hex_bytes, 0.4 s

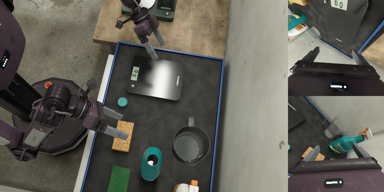R -68 817 189, 83 49 -26, 21 -71 -67, 110. L 57 887 498, 48 64 -60, 27 54 80, 110. Camera 1016, 0 94 33, 100 0 0

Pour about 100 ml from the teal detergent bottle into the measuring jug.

72C7F58BA89F8F4B5E0007F781581B800800800000
